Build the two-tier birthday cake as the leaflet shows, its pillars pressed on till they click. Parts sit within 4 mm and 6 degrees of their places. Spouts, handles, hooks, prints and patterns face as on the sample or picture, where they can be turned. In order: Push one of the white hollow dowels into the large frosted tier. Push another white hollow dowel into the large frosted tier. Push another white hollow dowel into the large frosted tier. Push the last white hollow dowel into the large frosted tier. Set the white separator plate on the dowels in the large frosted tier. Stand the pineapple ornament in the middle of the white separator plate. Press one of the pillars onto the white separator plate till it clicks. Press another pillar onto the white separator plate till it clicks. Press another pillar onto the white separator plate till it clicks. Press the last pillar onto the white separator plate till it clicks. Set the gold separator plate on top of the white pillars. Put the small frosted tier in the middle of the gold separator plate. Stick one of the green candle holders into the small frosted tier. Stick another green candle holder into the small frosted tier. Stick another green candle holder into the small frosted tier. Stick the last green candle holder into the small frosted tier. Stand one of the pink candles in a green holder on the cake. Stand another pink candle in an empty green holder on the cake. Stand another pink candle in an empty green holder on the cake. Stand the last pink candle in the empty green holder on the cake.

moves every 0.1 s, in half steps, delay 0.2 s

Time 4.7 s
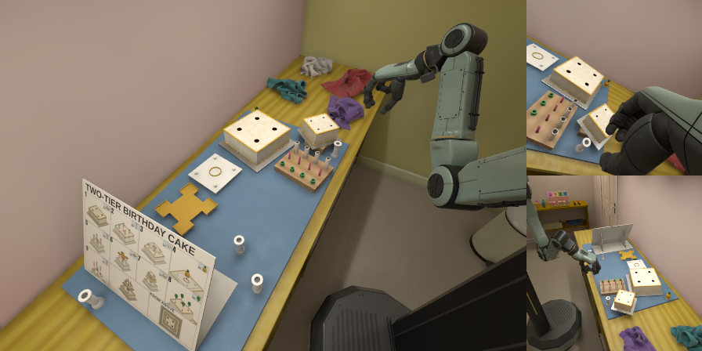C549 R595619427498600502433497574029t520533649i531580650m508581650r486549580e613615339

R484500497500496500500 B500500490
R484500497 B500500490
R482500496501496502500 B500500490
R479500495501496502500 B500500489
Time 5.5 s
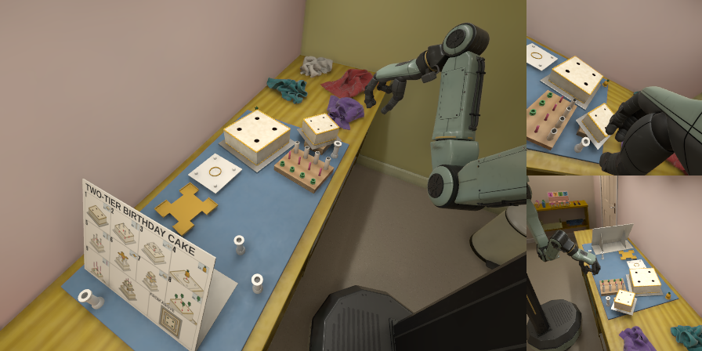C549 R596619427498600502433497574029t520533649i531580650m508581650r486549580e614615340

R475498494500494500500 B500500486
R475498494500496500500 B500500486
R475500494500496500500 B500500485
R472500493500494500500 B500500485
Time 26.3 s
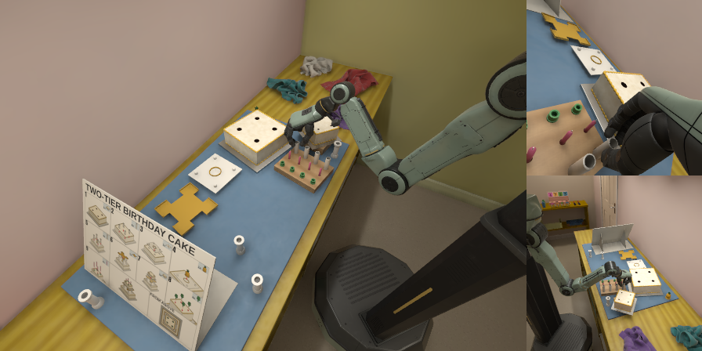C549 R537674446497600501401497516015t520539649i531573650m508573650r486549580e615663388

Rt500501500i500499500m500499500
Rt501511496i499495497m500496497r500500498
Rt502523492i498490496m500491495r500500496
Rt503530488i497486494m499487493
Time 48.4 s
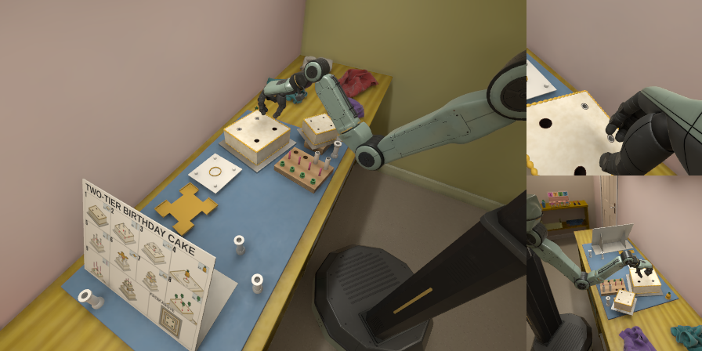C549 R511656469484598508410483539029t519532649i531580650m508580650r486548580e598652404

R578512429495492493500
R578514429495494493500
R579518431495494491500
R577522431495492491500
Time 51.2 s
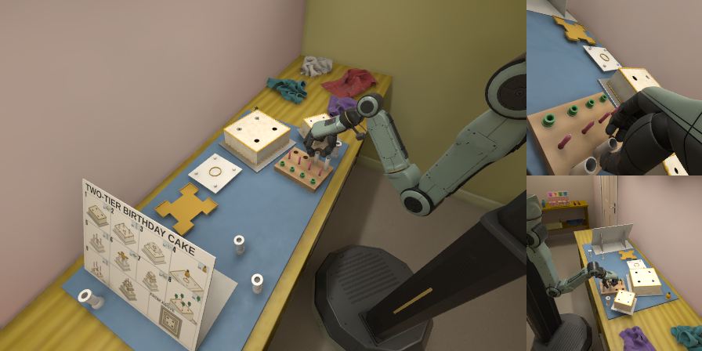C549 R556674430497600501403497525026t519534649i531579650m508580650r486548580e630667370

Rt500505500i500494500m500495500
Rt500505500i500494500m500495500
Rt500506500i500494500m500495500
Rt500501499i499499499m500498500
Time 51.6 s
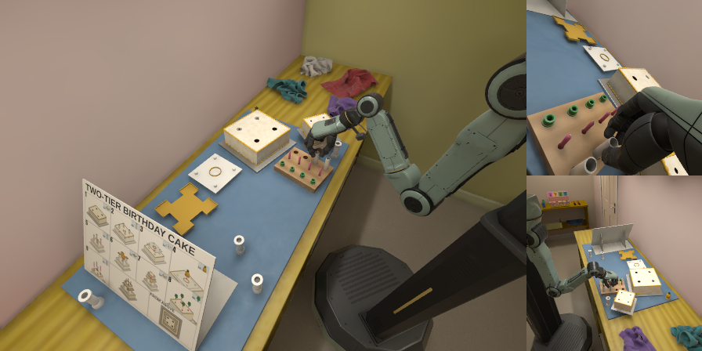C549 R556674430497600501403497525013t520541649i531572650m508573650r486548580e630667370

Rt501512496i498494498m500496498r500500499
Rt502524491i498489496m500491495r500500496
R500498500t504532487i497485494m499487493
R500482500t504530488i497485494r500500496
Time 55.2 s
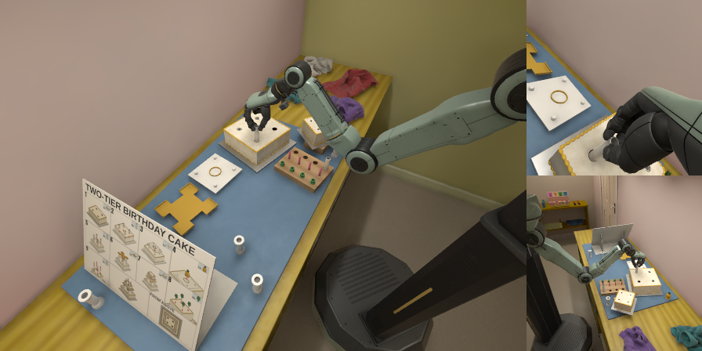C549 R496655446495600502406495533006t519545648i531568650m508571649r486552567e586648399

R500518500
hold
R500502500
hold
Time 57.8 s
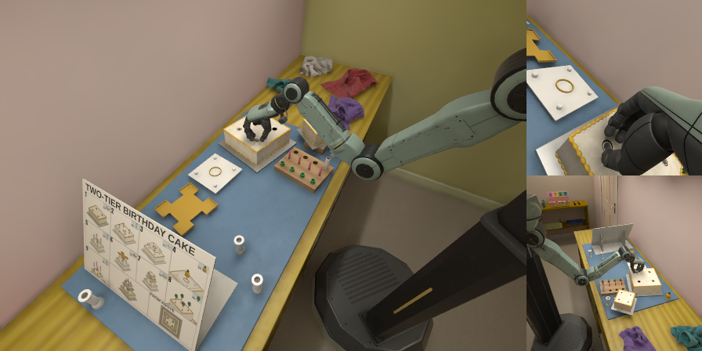C549 R496668446495600502406495533025t519535649i532578649m508580649r486550571e591652396

Rm500497500r500500504
R500490500i500499500
R500474500
R498466501501500504500r500500501
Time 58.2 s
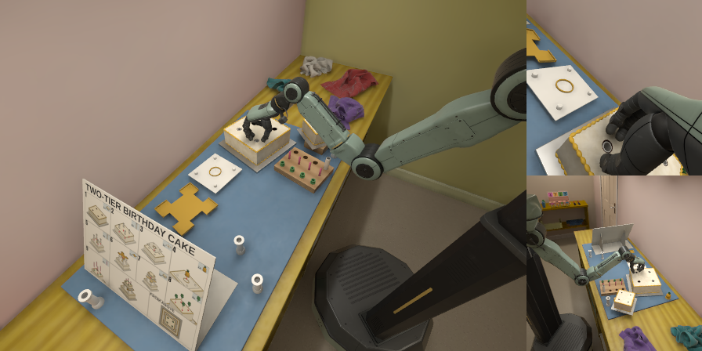C549 R496667446495600502406495533030t519532649i531581650m508581649r487548579e591652396

R492472503503500508500
R489484504504500511500
R485490505506500517500
R485496505504500518500
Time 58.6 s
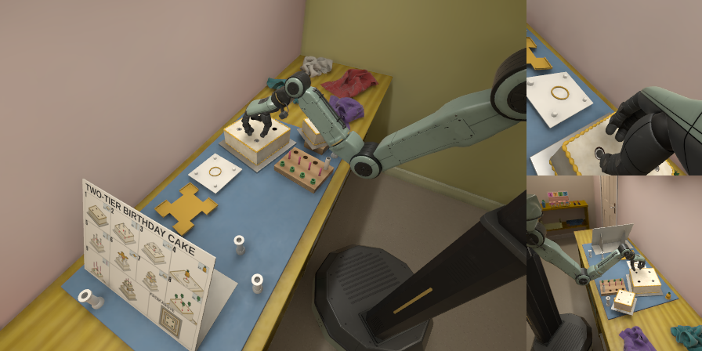C549 R494661447491600504406491533030t519531649i531580650m508580649r487548580e589651397

R488498507504500516500
R491506505505500513500
R494516502
R496526501501500504500
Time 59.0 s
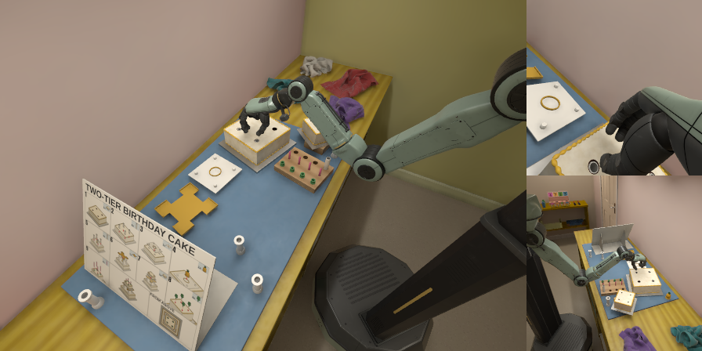C549 R491660448479598507408478532030t519532649i531580650m508580649r487548580e592653395

R498534501
R500534500
R500524500
R500512500
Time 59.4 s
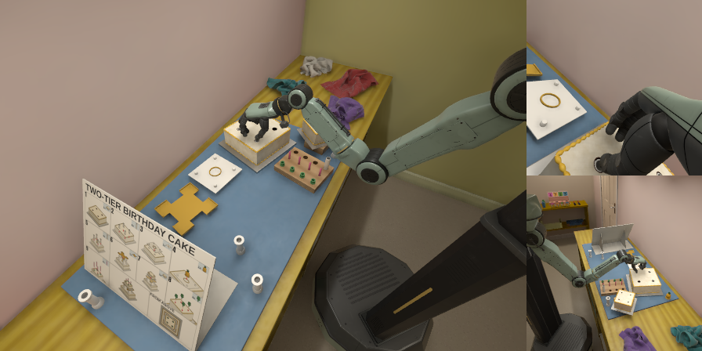C549 R490667448477597508408476532030t519531649i531580650m508580649r487548580e595655393

Rm500500501
Rt500498501
R501506502
Rt500497501
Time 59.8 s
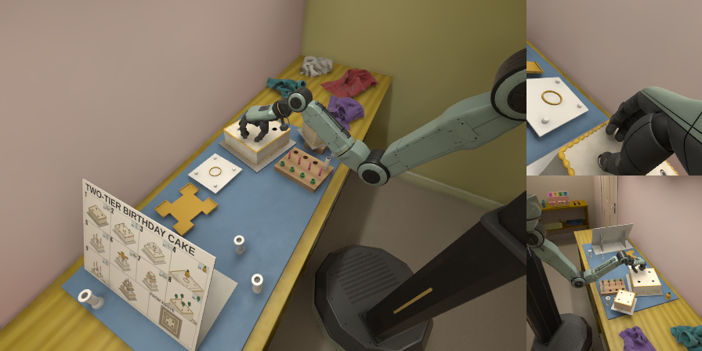C549 R490668448477597508409475532027t519534648i531580650m508581650r487548580e596656393

R500496500
R500478500t500496501
R506460498499500498500
R518450496499498496500t500499500
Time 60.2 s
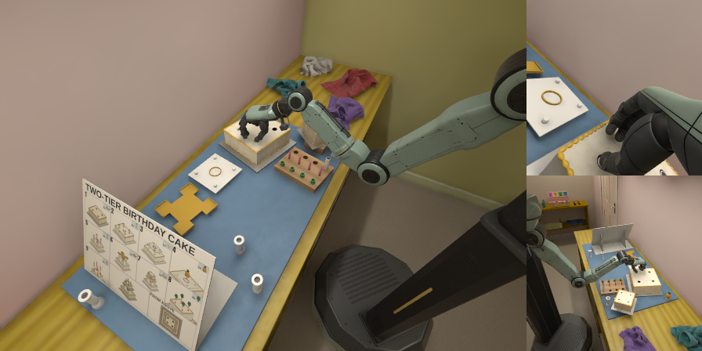C549 R490668448477597508408476532029t520532649i531580650m508580650r487548580e596656393

R540456487498494494500t500501499
R568466477497492492500
R588478468497492491500
R598488464498494490500
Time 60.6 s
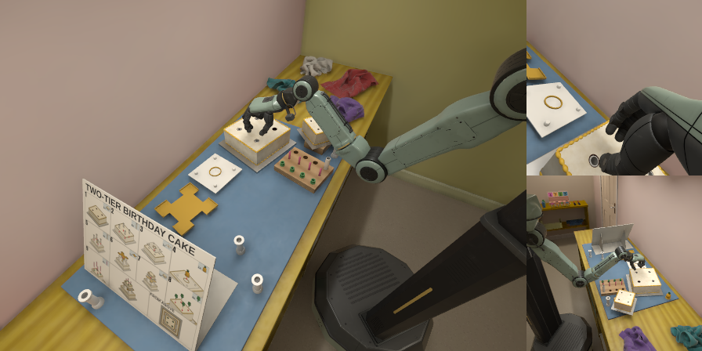C549 R496658446480598507407479530030t520532649i531580650m508580650r487548580e595655394

R602496465497494492500
R603502462497494492500
R604508464497494492500
R604512464497494491500
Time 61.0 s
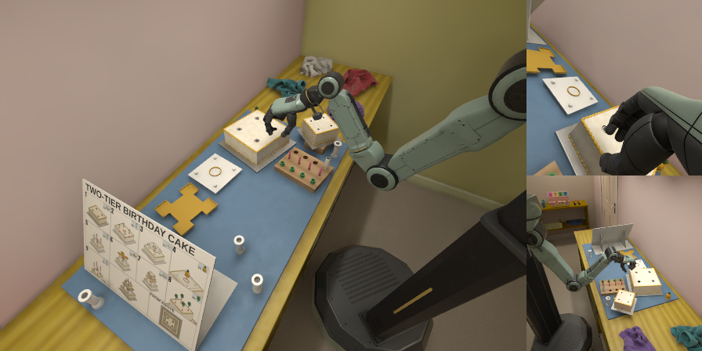C549 R518655439484599505405483526029t520532648i531580650m508580650r487548580e604659391

R603516462497494491500
R601520463497494491500
R600524465497494491500
R596528467497494491500
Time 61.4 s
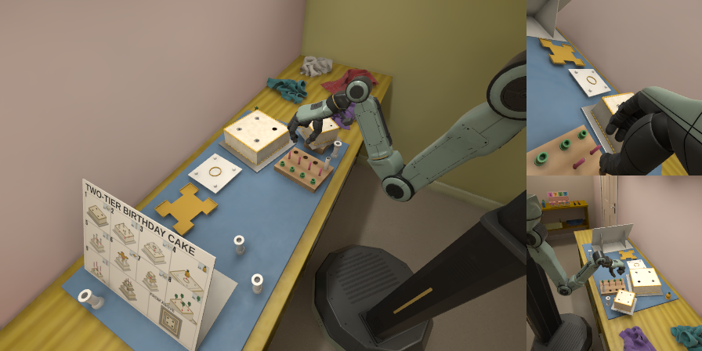C549 R541658431489599504403488522029t520532648i531580650m508580650r487548580e617664383

R581530470497494492500
R562530477497496492500
R541526485497496492500
R524518491
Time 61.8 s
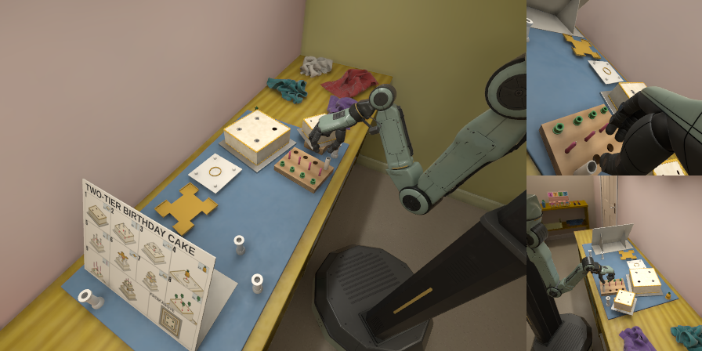C549 R560664424493600502402493518029t520532648i531580650m508580650r487548580e629667372

R511512496499498496500
hold
hold
hold
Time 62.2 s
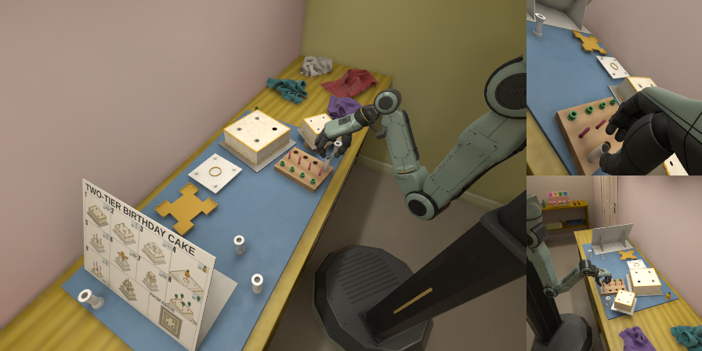C549 R565668422497600501401496516029t520532648i531580650m508580650r487548580e633667367

R501510502
R501520502
R500524500
R500524500
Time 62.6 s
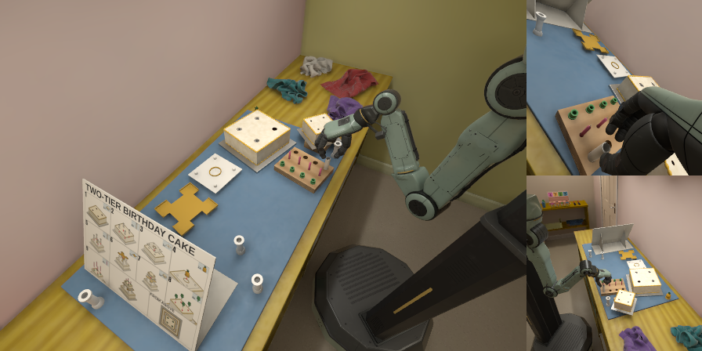C549 R565669422497600500401497516029t520532648i531580650m508580650r487548580e633667367

R500520500
R500514500
hold
hold
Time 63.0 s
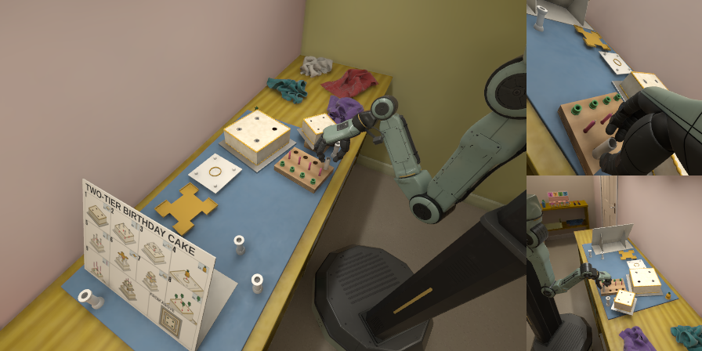C549 R565674422497600500401497516029t520532648i531580650m508580650r487548580e635667363

R500500500
hold
Rt500501500m500497499
Rt500504500i500496500m500494499
Rm500495500
Rt500504500i500496500m500496500
Rt500503500i500496500m500496500
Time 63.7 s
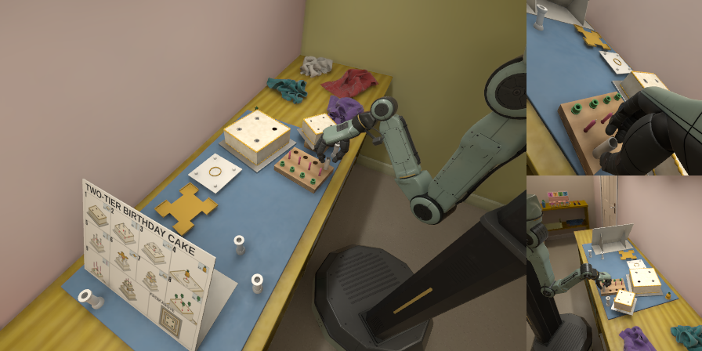C549 R565674422497600501401497516024t520534648i531578650m508576649r487548580e635667363

Rt500503500i500496500m500495500
Rt500503500i500496500m500495500
Rt500503500i500496500m500495500
Rt499504500i500496500m500495500
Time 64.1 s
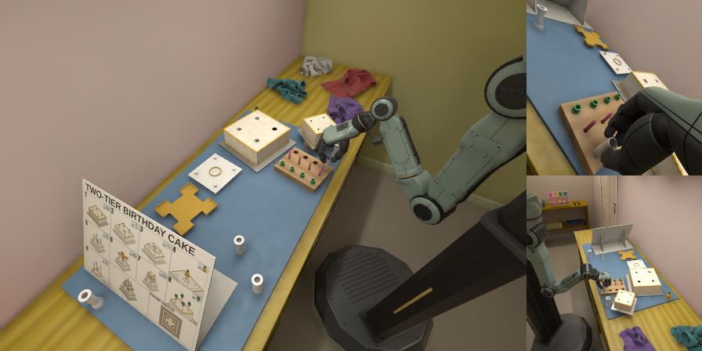C549 R565674422497600500401497516015t520538648i531573650m508571650r487548580e635667363

Rt499499500i500498500m500501500
Rt501510497i499496499m500496498r500500499
Rt502522493i498492497m499490495r500500496
R500498500t504530489i497487495m499486493
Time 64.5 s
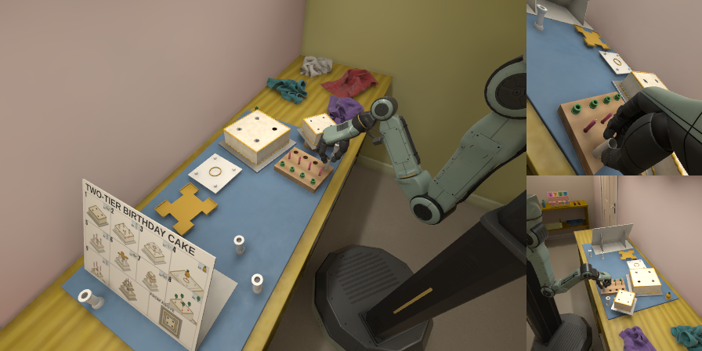C549 R565674422497600501401497516012t519538649i531570650m508569650r487548580e635667363

R500484500t502523491i498489495m499489494r500500496
R500468500t502523491i497487495m499487494r500500497
R500466500r500500497
R498470501r500501497
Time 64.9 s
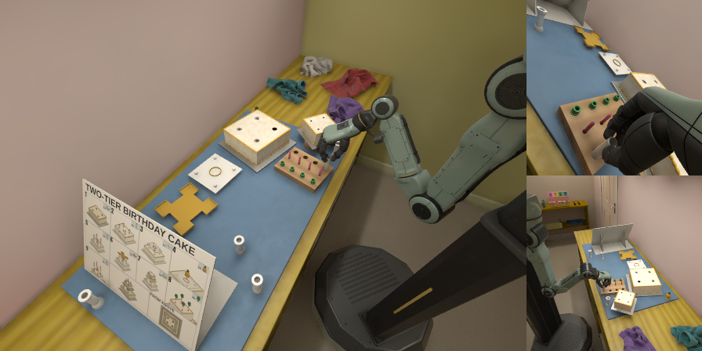C549 R565672422497600501401497516007t520542648i531570650m508568649r487548575e635667364

R491474505502500499500
R483474511503500503500r500501497
R469466520507502506500
R454456532507502508500r500501497
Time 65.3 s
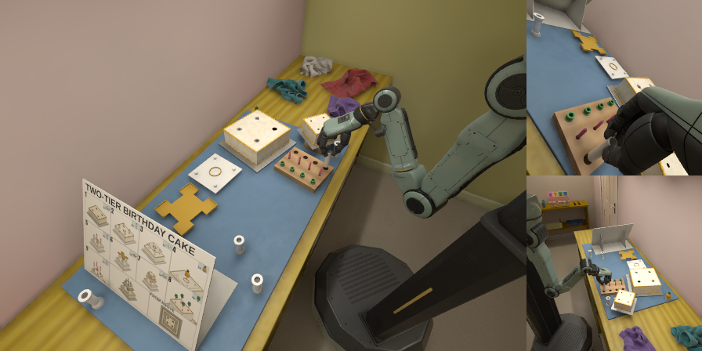C549 R564665423497600502401496516008t520542648i530570650m508567650r487549571e632667369

R444452544507504508500
R436452553508506505500
R433454556508508504500r500501499
R431458557506508504500t502526490i498485495m499486493
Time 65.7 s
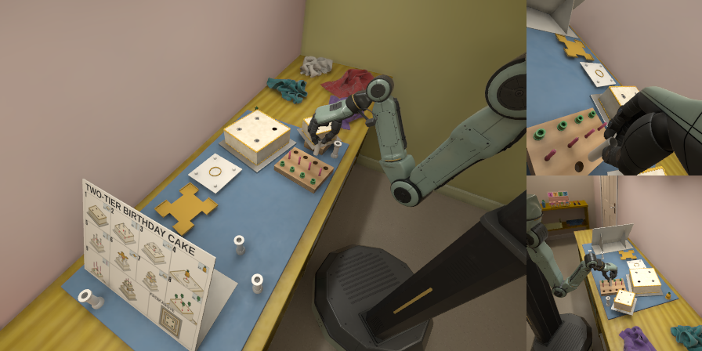C549 R553656431491599507402490518008t520542648i530570650m508567650r487550568e624666379

R428464560503512503500t502527489i498485494
R428470565501514502500
R424478566498516501500
R424488566496518499500
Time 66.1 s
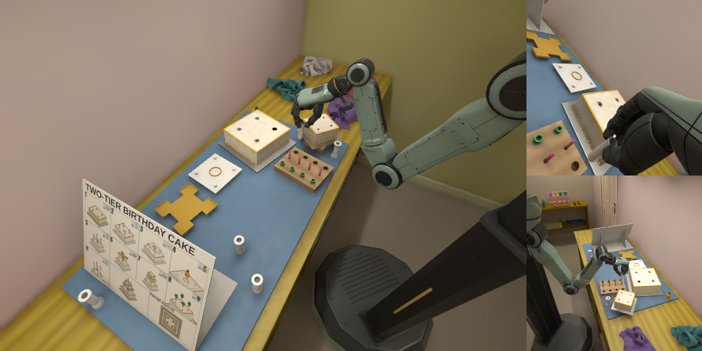C549 R537647445491599511404488526007t520542648i531569650m508567650r487551567e611660393

R428500565492522496500
R435510562492522496500
R451514548492518496500
R467516533493514498500
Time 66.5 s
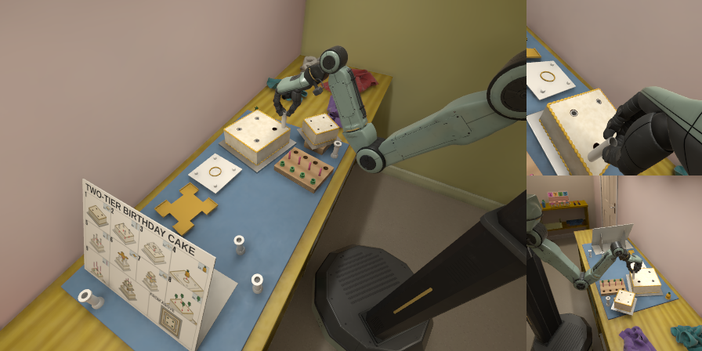C549 R521645459495600506409493540007t520542648i532570650m508567650r487551567e597652403

R482514521496510499500
R491510512498506501500
R498506505500504500500
hold
